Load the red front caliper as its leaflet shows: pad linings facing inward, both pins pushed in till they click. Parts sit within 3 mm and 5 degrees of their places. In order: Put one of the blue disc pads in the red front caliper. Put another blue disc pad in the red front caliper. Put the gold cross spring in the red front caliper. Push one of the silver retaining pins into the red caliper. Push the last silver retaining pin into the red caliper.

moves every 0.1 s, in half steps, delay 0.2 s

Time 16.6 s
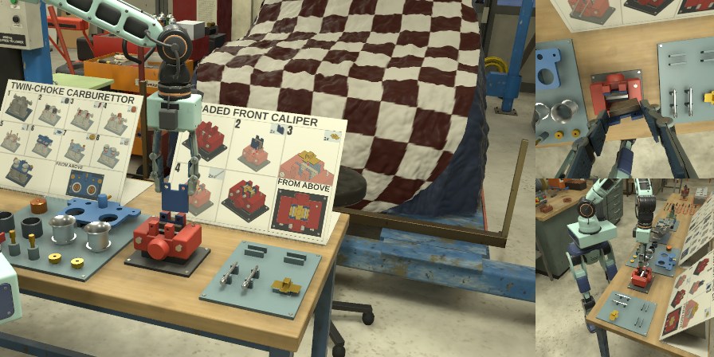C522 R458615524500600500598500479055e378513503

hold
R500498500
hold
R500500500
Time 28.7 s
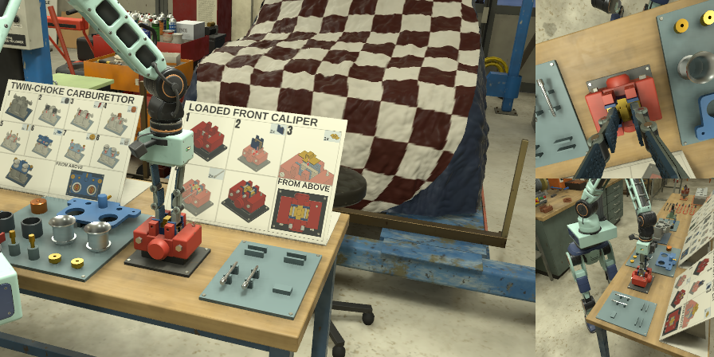C522 R454634527500600500405500532023e403502488

R506446492
R520454479
R536474462500500500504
R552496444
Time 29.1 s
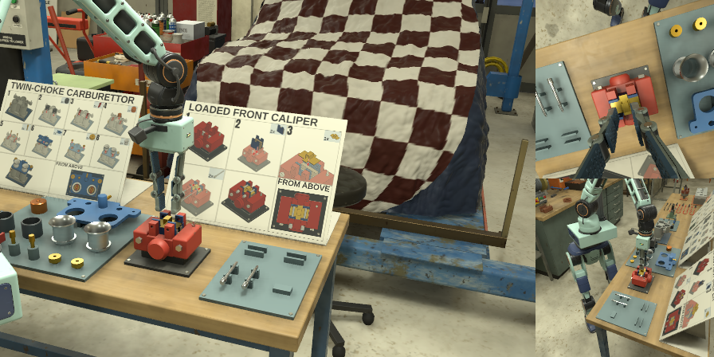C522 R454626526500600501405500531023e401498483

R563510431
R568518427
R567524427e539514502
R558530436e539518507
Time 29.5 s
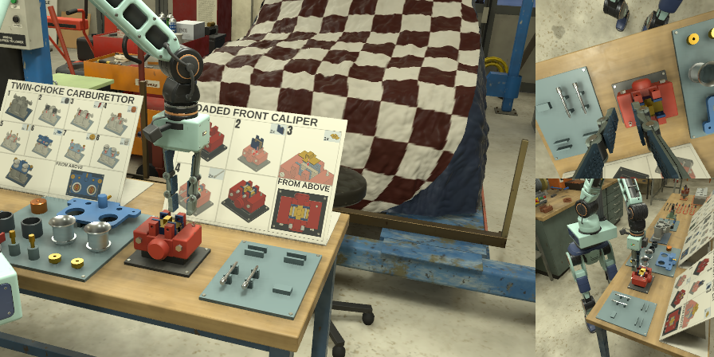C522 R465622514500600501405500531027e406497478

R552536444498500499500
R542540454
R533540467
R524544476
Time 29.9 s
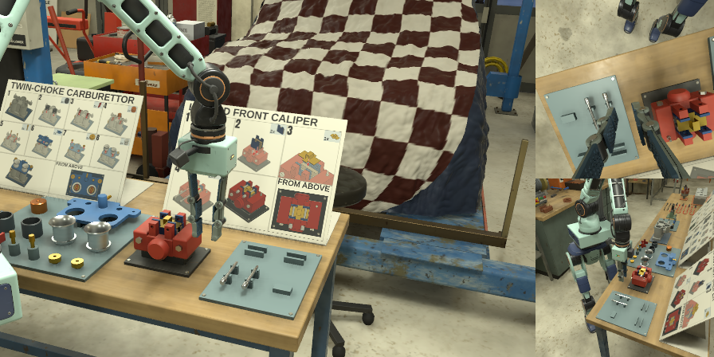C522 R477628501500600501405499531027e416501479

R519546481
R512540486
R506528492
R502514496
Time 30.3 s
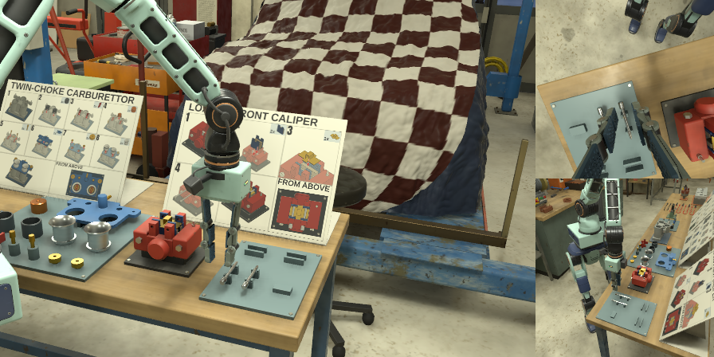C522 R485639493500600500405500532027e424506480

hold
hold
hold
R500508500
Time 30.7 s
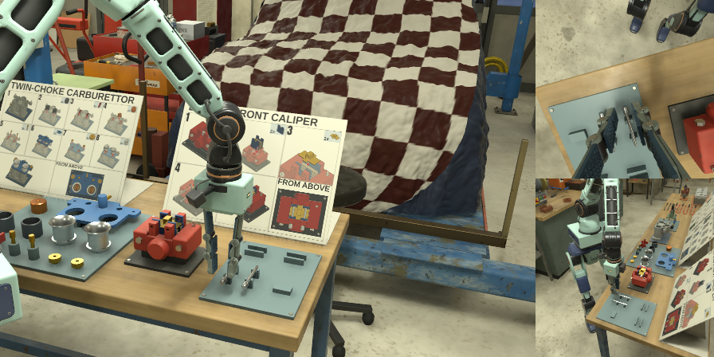C522 R485643492500600500405500532027e427508481

R500518500
R501524498
R501526498
R500524500
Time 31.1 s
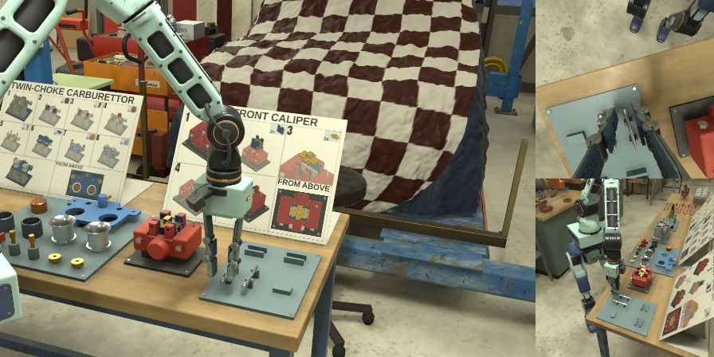C522 R485645492500600500405500532027e428508481

R500518500
R500510500
hold
hold
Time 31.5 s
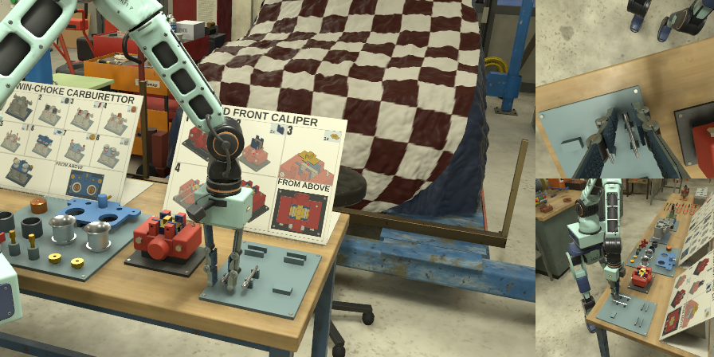C522 R485650492500600500405500532027e430511483

R500500500500500500473
hold
hold
hold
hold
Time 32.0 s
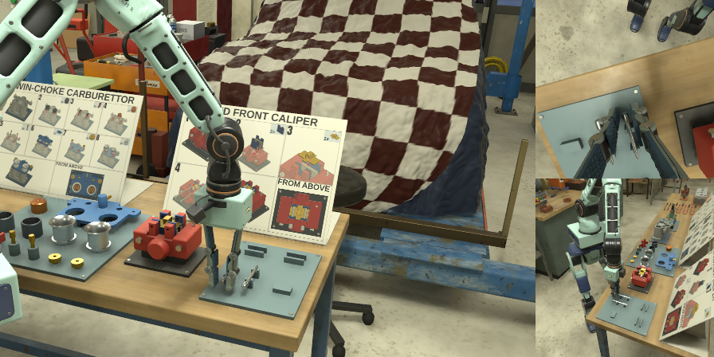C522 R485650492500600500405500532022e431511483

hold
hold
hold
R500488500
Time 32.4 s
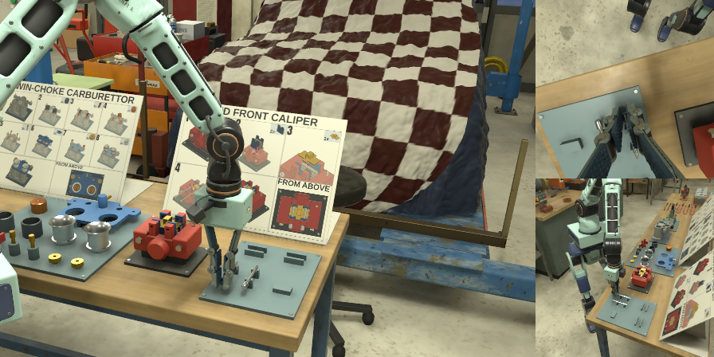C522 R485650492500600500405500532009e431511483

R498472499
R496450498
R492436498
R475436500
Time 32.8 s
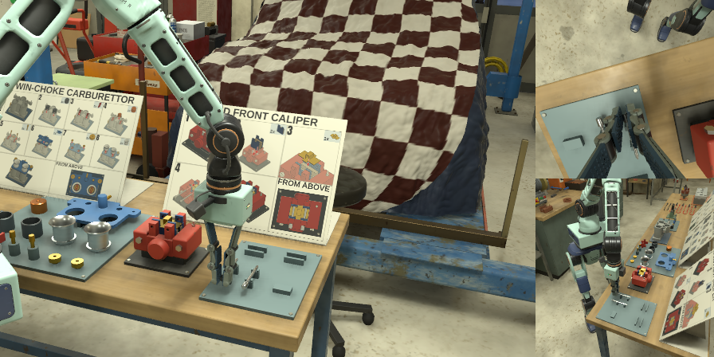C522 R485648492500600500405500532009e429509482

R453448500
R427470498e440464480
R407490497e440468480
R402502498e446472478
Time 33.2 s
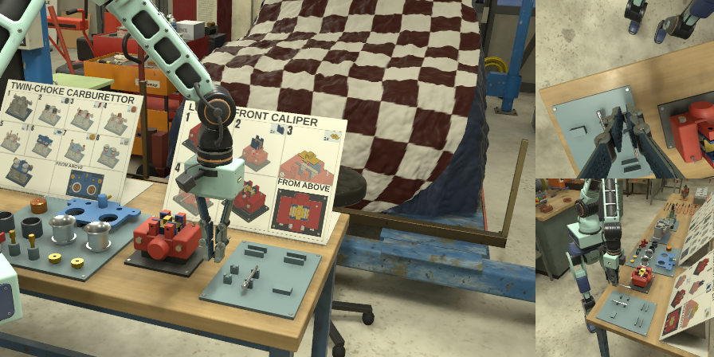C522 R480634492501600500405501532009e419501476

R402504498e451474477
R403504499e455478474
R410504503501500503500e460482477
R426506511
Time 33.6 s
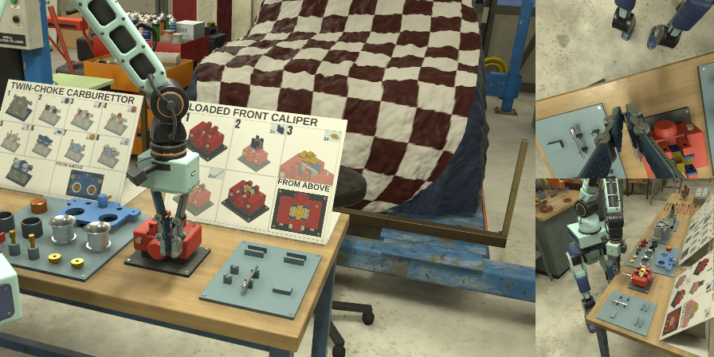C522 R461633492501600500405501532009e406494471

R447506520
R467506521
R479504518
R490502511
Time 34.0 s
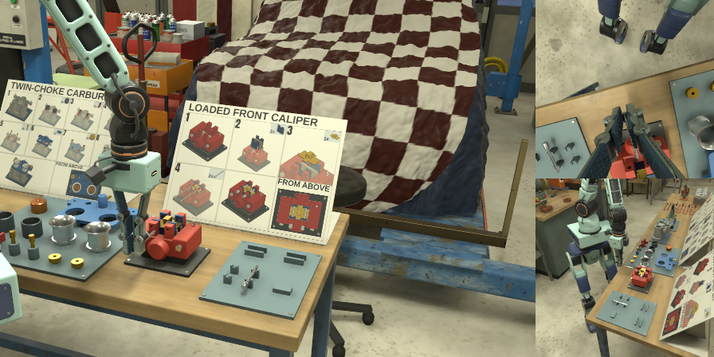C522 R443634493500600500405500532009e399491468

hold
hold
R500500500
hold
